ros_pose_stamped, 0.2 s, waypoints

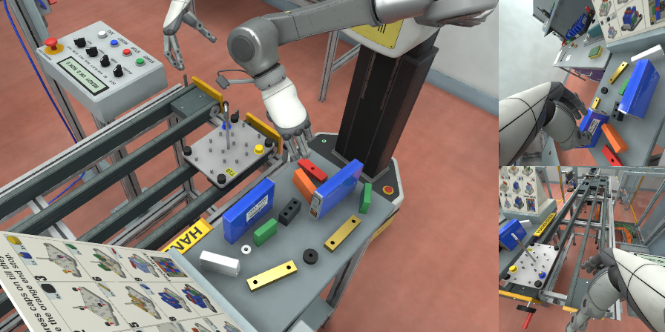R 564 -229 173, -25 46 -85, 96 -1 -29, 104, tips 9 -10 133, 25 112 135, 7 113 135, -11 113 131. L 613 204 191, -32 10 -94, -31 -95 0, 32, tips 15 -26 134, 26 -74 135, 7 -74 135, -11 -44 71. Base. Camera 1049 573 815, -41 -48 -78, -77 64 0
right_pose: {position: {x: 0.5640, y: -0.2294, z: 0.1727}, orientation: {x: -0.709, y: -0.649, z: -0.065, w: 0.267}}
right_gripper: {position: 0.1037}
right_thumb: {thumb_x: 0.0088, thumb_y: -0.0099, thumb_z: 0.1331}
right_index: {index_x: 0.0249, index_y: 0.1122, index_z: 0.1349}
right_middle: {middle_x: 0.0065, middle_y: 0.1127, middle_z: 0.1353}
right_ring: {ring_x: -0.0114, ring_y: 0.1131, ring_z: 0.1313}
left_pose: {position: {x: 0.6133, y: 0.2039, z: 0.1912}, orientation: {x: -0.973, y: 0.154, z: 0.169, w: 0.025}}
left_gripper: {position: 0.0317}
left_thumb: {thumb_x: 0.0146, thumb_y: -0.0264, thumb_z: 0.1342}
left_index: {index_x: 0.0259, index_y: -0.0741, index_z: 0.1353}
left_middle: {middle_x: 0.0071, middle_y: -0.0744, middle_z: 0.1350}
left_ring: {ring_x: -0.0106, ring_y: -0.0436, ring_z: 0.0712}
base: {forward: 0.0000, left: 0.0000, turn_left: 0.000}

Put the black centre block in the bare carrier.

right_pose: {position: {x: 0.5639, y: -0.2293, z: 0.1726}, orientation: {x: -0.710, y: -0.649, z: -0.067, w: 0.264}}
left_pose: {position: {x: 0.6444, y: 0.2323, z: 0.1505}, orientation: {x: -0.982, y: 0.013, z: 0.191, w: 0.003}}
left_gripper: {position: 0.0318}
left_thumb: {thumb_x: 0.0146, thumb_y: -0.0264, thumb_z: 0.1341}
left_index: {index_x: 0.0260, index_y: -0.0743, index_z: 0.1352}
left_ring: {ring_x: -0.0105, ring_y: -0.0437, ring_z: 0.0708}
base: {forward: 0.0000, left: -0.0006, turn_left: 0.000}
